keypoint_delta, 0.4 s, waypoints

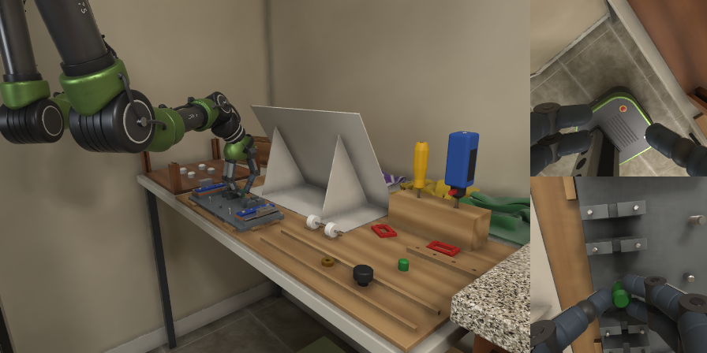R -78 306 949, 0 100 0, -82 0 -57, 9, tips 0 -14 146, 12 12 146, -12 13 147. L -451 207 1146, 0 100 0, 99 0 -11, 40, tips 0 29 129, 12 -28 131, -12 -28 131. Base. Camera 366, -1 28 96, 100 5 0

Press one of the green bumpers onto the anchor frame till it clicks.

R503502498492500499507501509t500506498i500496499m500495498 L500500500496500500505500499t500500500i500500500m500500500 B500500500
